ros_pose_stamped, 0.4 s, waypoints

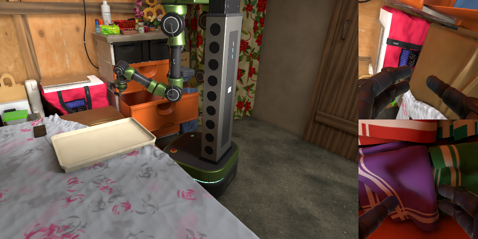R 427 -189 363, -10 7 -99, -43 -90 -2, 53, tips 0 -35 145, 12 35 147, -12 35 147. L 517 288 691, 82 -26 -51, -53 0 -85, 20, tips 0 19 146, 12 -18 146, -12 -18 146. Base. Camera -701 1388 1192, 49 -77 -41, -84 -54 0
right_pose: {position: {x: 0.4271, y: -0.1889, z: 0.3632}, orientation: {x: -0.974, y: 0.218, z: 0.056, w: 0.023}}
right_gripper: {position: 0.0530}
right_thumb: {thumb_x: 0.0000, thumb_y: -0.0355, thumb_z: 0.1454}
right_index: {index_x: 0.0115, index_y: 0.0346, index_z: 0.1468}
right_middle: {middle_x: -0.0115, middle_y: 0.0347, middle_z: 0.1466}
left_pose: {position: {x: 0.5175, y: 0.2882, z: 0.6906}, orientation: {x: -0.569, y: 0.657, z: -0.420, w: 0.260}}
left_gripper: {position: 0.0202}
left_thumb: {thumb_x: 0.0000, thumb_y: 0.0190, thumb_z: 0.1456}
left_index: {index_x: 0.0115, index_y: -0.0182, index_z: 0.1464}
left_middle: {middle_x: -0.0115, middle_y: -0.0184, middle_z: 0.1463}
base: {forward: 0.0000, left: 0.0000, turn_left: 0.000}

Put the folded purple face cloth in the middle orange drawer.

right_pose: {position: {x: 0.4709, y: -0.1542, z: 0.5023}, orientation: {x: -0.972, y: 0.212, z: -0.071, w: 0.073}}
right_gripper: {position: 0.0523}
right_thumb: {thumb_x: 0.0000, thumb_y: -0.0354, thumb_z: 0.1454}
right_index: {index_x: 0.0115, index_y: 0.0343, index_z: 0.1469}
right_middle: {middle_x: -0.0115, middle_y: 0.0344, middle_z: 0.1467}
left_pose: {position: {x: 0.5177, y: 0.2882, z: 0.6905}, orientation: {x: -0.570, y: 0.657, z: -0.420, w: 0.260}}
left_gripper: {position: 0.0200}
left_thumb: {thumb_x: 0.0000, thumb_y: 0.0189, thumb_z: 0.1457}
left_index: {index_x: 0.0115, index_y: -0.0184, index_z: 0.1462}
left_middle: {middle_x: -0.0115, middle_y: -0.0185, middle_z: 0.1464}
base: {forward: -0.0002, left: 0.0001, turn_left: 0.000}
